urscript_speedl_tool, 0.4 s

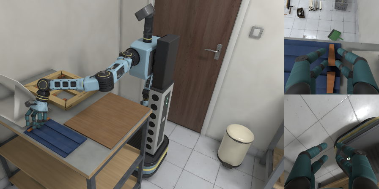R 126 1261 1701, 0 100 0, 44 0 -90, 20, tips 19 -18 131, 19 18 131, -19 18 131, -19 -18 131. L -509 751 825, -24 85 -48, -90 0 44, 27, tips 19 22 131, 19 -22 131, -19 -16 133, -19 16 133. Base. Camera 1634, 4 53 85, 100 -8 0

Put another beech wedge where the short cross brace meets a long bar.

speedl(in_tool([0.000, 0.000, 0.000, 0.00, 0.00, 0.00]), a=5) # right
rq_move(210) # right
set_thumb([0.000, 0.000, 0.000]) # right
set_index([0.000, 0.000, 0.000]) # right
set_middle([0.000, 0.000, 0.000]) # right
set_ring([0.000, 0.000, 0.000]) # right
speedl(in_tool([0.011, -0.001, -0.027, 0.00, 0.00, 0.00]), a=5) # left
rq_move(193) # left
set_thumb([0.000, 0.000, 0.000]) # left
set_index([0.000, 0.000, 0.000]) # left
set_middle([0.000, 0.000, 0.000]) # left
set_ring([0.000, 0.000, 0.000]) # left
set_base([0.000, 0.000, 0.000])
